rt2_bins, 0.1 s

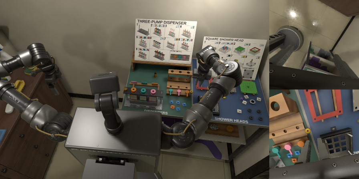R 595 -436 977, 0 1 -100, -10 -99 -1, 19. L 380 420 1167, 0 0 -100, 99 16 0, 110. Base. Camera -260 -150 2057, 58 11 -81, 11 -99 -6

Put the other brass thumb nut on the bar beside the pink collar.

0 130 133 120 128 128 130 166 128 128 128 128 128 128 0 128 128 128
